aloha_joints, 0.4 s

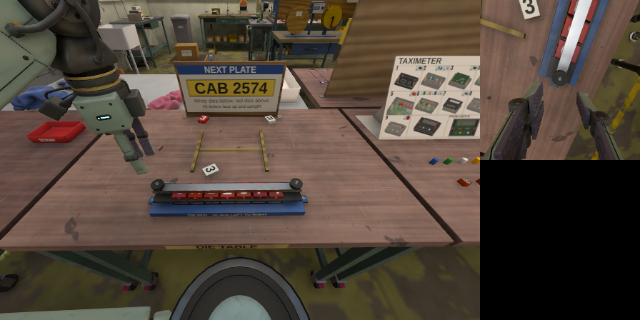R joints -101 111 52 112 -126 -114 46, 492 212 174, 0 1 -100, -95 -31 0, 43. Torso joints 548. Base. Head 0 45. Camera 237 0 420, 71 0 -71, 0 -100 0
[-1.765, 1.945, 0.907, 1.954, -2.207, -1.982, 0.799, 0.36, 0.548, 0.000, 0.000, 0.000, -0.002, 0.783]

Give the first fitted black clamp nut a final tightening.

done
